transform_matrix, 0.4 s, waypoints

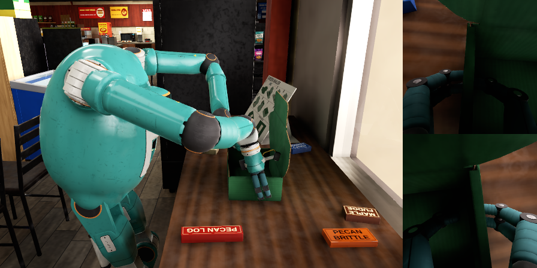R 504 -142 17, 32 -14 -94, -12 -99 11, 30, tips 0 -24 130, 12 23 131, -12 23 131. L 513 102 19, 61 -2 -79, -3 -100 1, 6, tips 0 9 128, 12 -14 130, -12 -14 129. Base. Camera 323 -1041 527, -2 95 -32, 100 2 -1
right matrix: 0.941 -0.120 0.315 0.504 -0.078 -0.987 -0.142 -0.142 0.328 0.109 -0.938 0.017; gripper: 0.030; thumb: 0.000 -0.024 0.130; index: 0.012 0.023 0.131; middle: -0.012 0.023 0.131
left matrix: 0.793 -0.025 0.609 0.513 -0.016 -1.000 -0.021 0.102 0.609 0.006 -0.793 0.019; gripper: 0.006; thumb: 0.000 0.009 0.128; index: 0.012 -0.014 0.130; middle: -0.012 -0.014 0.129
base: 0.000 0.000 0.000

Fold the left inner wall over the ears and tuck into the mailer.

right matrix: 0.932 -0.069 0.356 0.488 -0.048 -0.996 -0.069 -0.140 0.360 0.047 -0.932 0.043; gripper: 0.039; thumb: 0.000 -0.029 0.130; index: 0.012 0.027 0.131; middle: -0.012 0.027 0.131
left matrix: 0.837 -0.025 0.546 0.515 -0.021 -1.000 -0.015 0.105 0.546 0.001 -0.837 0.018; gripper: 0.005; middle: -0.012 -0.014 0.130
